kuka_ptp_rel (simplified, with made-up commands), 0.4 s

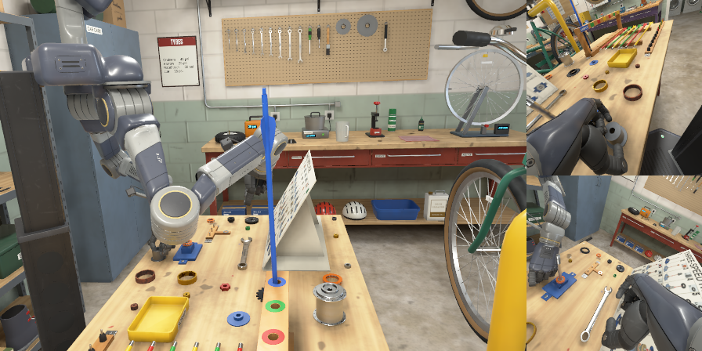R joints 84 51 -76 103 89 -91 -37, 370 -253 1049, -22 15 -97, 55 83 0, 23, tips 16 21 107, 16 73 108, 6 44 74, -10 40 66, -22 39 60. L joints 54 34 -129 105 53 -49 -12, 164 -51 876, -33 -3 -94, -10 99 0, 27, tips 16 -18 107, 16 -76 107, 6 -44 74, -10 -40 66, -21 -39 60. Torso joints 710. Base. Camera -156 -1100 1393, 55 79 -26, 82 -58 -3

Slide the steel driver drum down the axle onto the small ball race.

R: PTP_REL {A1 -0.06, A2 0.02, A3 0.02, A4 -0.04, A5 0.01, A6 0.01, A7 0.02}
R: GRIP(22.8)
L: PTP_REL {A1 -0.02, A2 -0.07, A3 -0.22, A4 -0.47, A5 0.08, A6 0.43, A7 -0.27}
L: GRIP(19.9)
L: SET_thumb({thumb_x 0.1, thumb_y -5.0, thumb_z 0.0})
L: SET_index({index_x 0.3, index_y 5.1, index_z 0.0})
